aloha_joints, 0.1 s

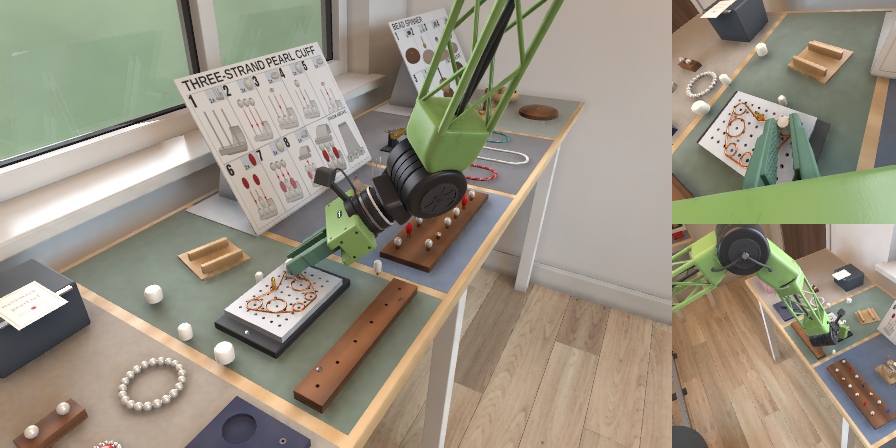R joints 13 67 93 -63 -43 22, 1053 -81 38, 67 47 -58, 58 -82 0, 16. Torso joints 741. Camera 673 360 446, 48 -72 -50, -84 -54 -2
[0.230, 1.162, 1.625, -1.107, -0.755, 0.392, 0.15, 0.741]

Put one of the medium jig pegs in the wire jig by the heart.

[0.230, 1.166, 1.621, -1.105, -0.755, 0.389, 0.11, 0.741]
